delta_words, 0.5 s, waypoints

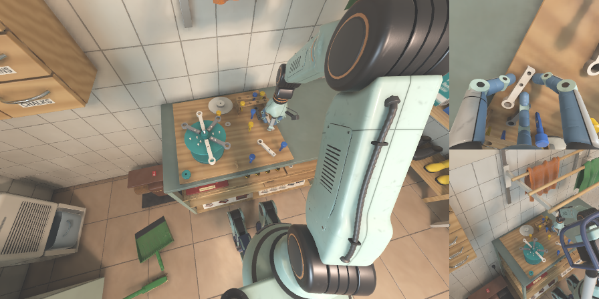R 221 570 472, 0 100 0, -97 0 -23, 34, tips 0 -25 147, 22 13 147, -21 13 146. Base. Camera 596, 0 87 50, 100 0 0

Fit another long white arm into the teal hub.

R down 1 tipaway 0 close 21t500507500i495497500m503498500 B500500500
